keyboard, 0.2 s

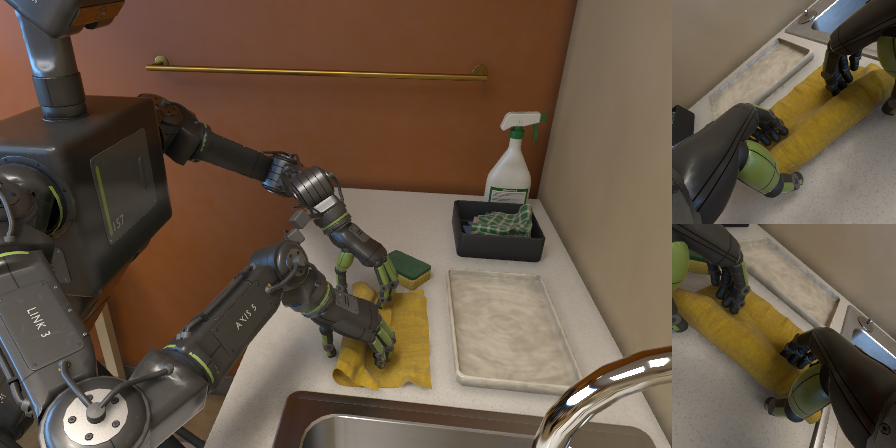R 32 554 630, 2 99 15, 100 -3 7, 57, tips 15 11 124, 21 83 125, 4 83 125, -12 83 122, -27 84 109. L 52 546 761, 0 99 -14, -94 5 34, 54, tips 15 -12 124, 21 -82 125, 4 -81 125, -13 -82 122, -28 -84 109. Base. Camera 1483, 0 46 89, 100 0 0

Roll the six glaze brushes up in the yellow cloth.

R> d1 r2 z3 index 0 -1 1 little 0 3 0 L> z6 middle 0 -2 0
